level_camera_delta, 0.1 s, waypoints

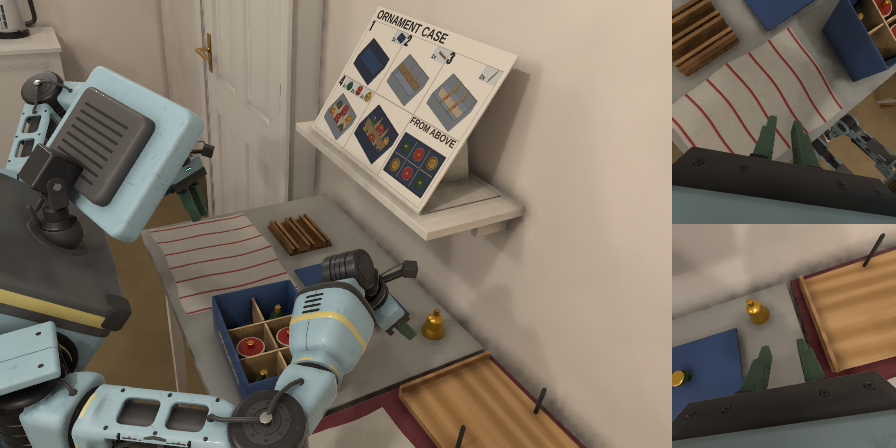R 177 702 790, 58 77 26, 40 1 -91, 36. L -275 657 1090, 37 91 -17, -36 -3 -93, 22. Base. Camera 1587, 3 52 85, 100 -7 0

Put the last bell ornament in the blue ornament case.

R540514561501497496500 L500499500499501499500 B500500500
